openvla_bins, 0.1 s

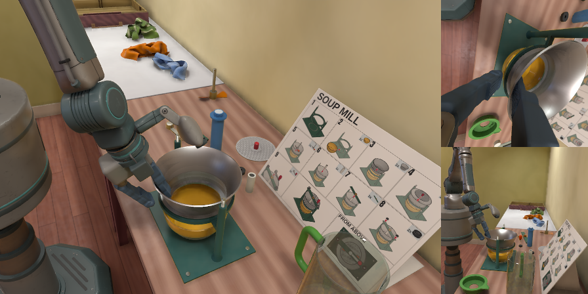R -124 94 682, 30 63 72, 83 -54 13, 24. Camera 1413, 8 -80 -60

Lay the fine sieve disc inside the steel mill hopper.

126 120 120 128 127 126 68
